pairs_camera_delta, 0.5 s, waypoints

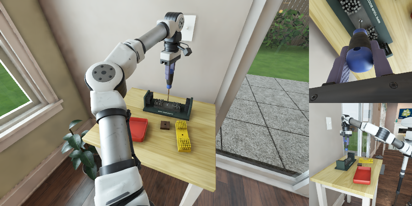R 75 -137 625, 0 78 63, -57 52 -64, 32. Base. Head -14 38. Camera 503, 0 -78 -62

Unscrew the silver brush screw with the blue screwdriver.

position x=+3 y=+0 z=+1 rotation rx=+0.1 ry=+52.7 rz=+42.3 grip=-9 | base forward=+0 left=+0 turn_left=+0.0 | head pan=+0.1 tilt=+0.0
